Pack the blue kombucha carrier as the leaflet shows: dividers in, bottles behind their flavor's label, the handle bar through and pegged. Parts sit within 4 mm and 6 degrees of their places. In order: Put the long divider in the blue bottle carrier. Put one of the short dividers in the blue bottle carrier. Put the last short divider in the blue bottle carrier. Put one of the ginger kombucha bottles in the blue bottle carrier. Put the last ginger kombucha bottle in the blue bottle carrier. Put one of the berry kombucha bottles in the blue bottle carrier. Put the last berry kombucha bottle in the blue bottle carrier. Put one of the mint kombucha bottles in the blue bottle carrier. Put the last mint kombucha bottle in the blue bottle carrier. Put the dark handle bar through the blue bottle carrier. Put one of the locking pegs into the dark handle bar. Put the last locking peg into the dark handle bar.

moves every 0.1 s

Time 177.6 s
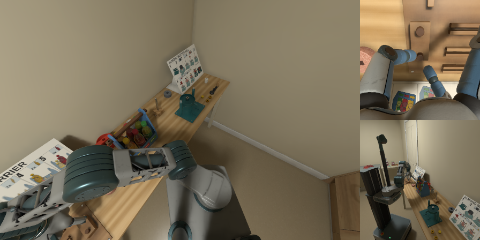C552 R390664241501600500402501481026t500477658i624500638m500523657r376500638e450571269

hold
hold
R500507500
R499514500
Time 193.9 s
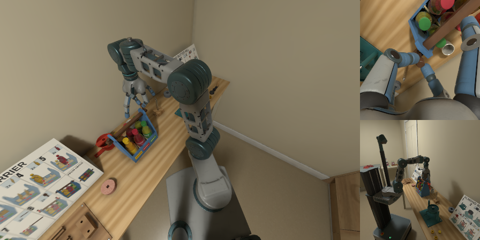C552 R448613364500600500416500555011t500485657i598500656m500516657r403500656e506549322

R500508500
R500507500
R500507500
R500506499
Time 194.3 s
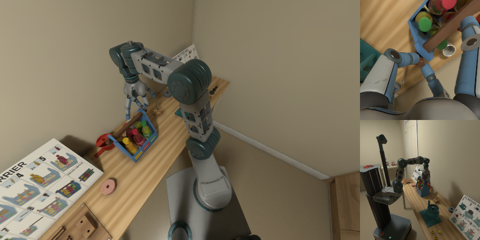C552 R448616364500600500416500555011t500485657i598500656m500516657r403500656e506549322

hold
R500501500
hold
hold
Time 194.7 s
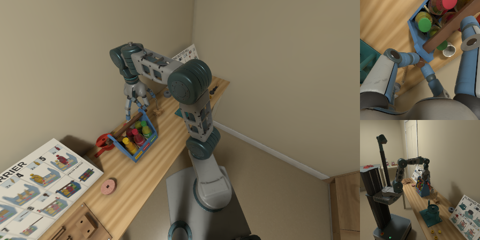C552 R448617364500600500416500555011t500485657i598500656m500516657r403500656e506549322

hold
R501504500
R501508500
R501510499
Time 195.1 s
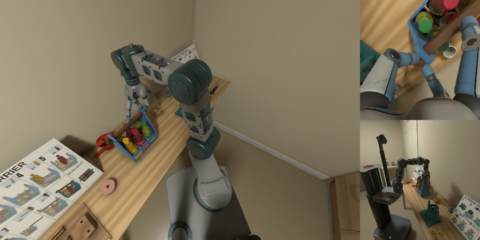C552 R448619364500600500416500555011t500486657i598500656m500516657r403500656e506549322

R501509499
hold
R500502500
hold
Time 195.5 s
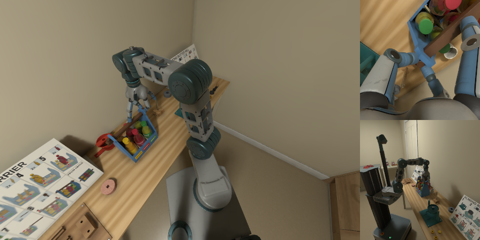C552 R448621364500600500416500555011t500485657i598500656m500516657r403500656e507549322

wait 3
Rt500506497
Rt500503499m500495498
Rt500499500m500501500
Rt500498500m500503500
Rt500496500m500504500
Rt500494500i509500495m500506500r491500496
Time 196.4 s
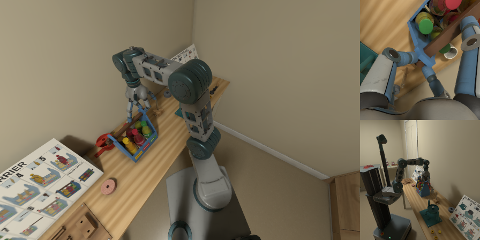C552 R448621364500600500416500555017t500482657i598500656m500519658r403500656e507549322

Rt500493500i515500491m500506500r482500490
Rt500494500i517500489m500505500r482500490
Rt500498500i517500488m500504500r486500490
R500493500t500501500i513500490r489500491
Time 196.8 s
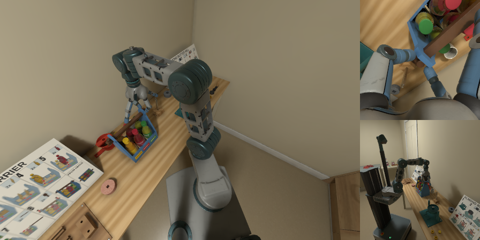C552 R448621364500600500416500555029t500476658i617500644m500524658r384500645e507549322

R500483500t500499500i509500493m500504500
R503474501i505500496m500501500r494500495
R507470504
R516474509t500490500m500508500
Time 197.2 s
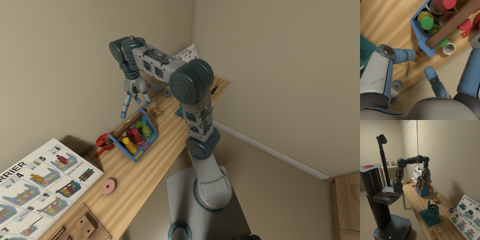C552 R450610365500600500416500555032t500475658i624500638m500526658r377500639e507549322

R526483514t500490500r498500498
R534489518r499500499e520499505
R536490520e524500509
R536490519e523501509
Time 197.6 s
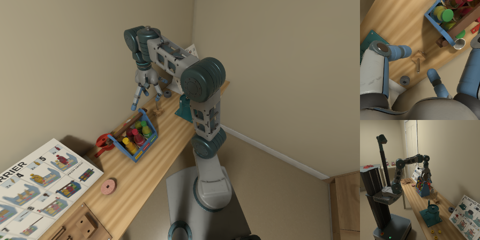C552 R464605373500600500416500555049t500466658i624500638m500534658r376500638e515548323

R534491518e519500506
R529493515
R521494512
R513496508
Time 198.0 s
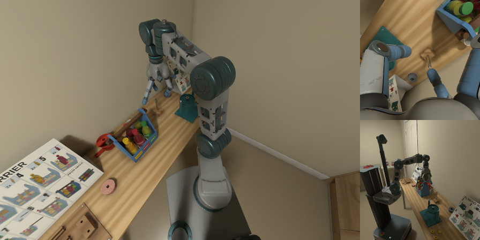C552 R475602379500600500416500555050t500465658i624500638m500534658r376500638e522548325

R505498503
hold
hold
hold
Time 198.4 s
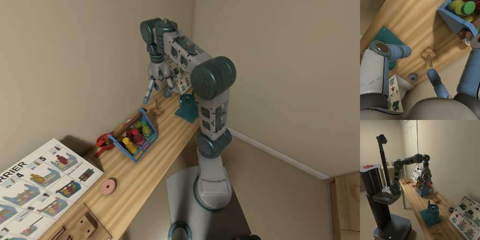C552 R476602379500600500416500555050t500465658i624500638m500534658r376500638e522548325

hold
hold
hold
hold
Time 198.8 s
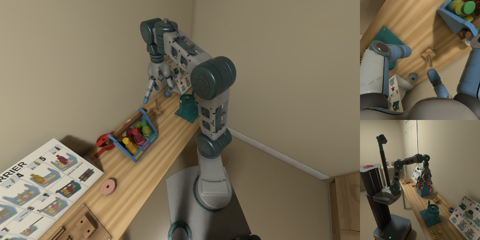C552 R476602379500600500416500555050t500465658i624500638m500534658r376500638e522548326

hold
hold
hold
hold
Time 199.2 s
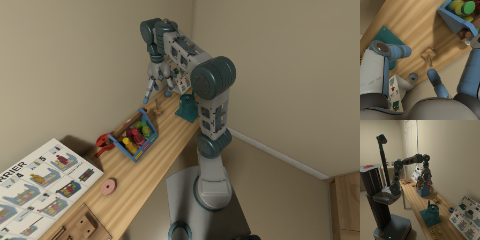C552 R476602379500600500416500555050t500465658i624500638m500534658r376500638e522548326

done
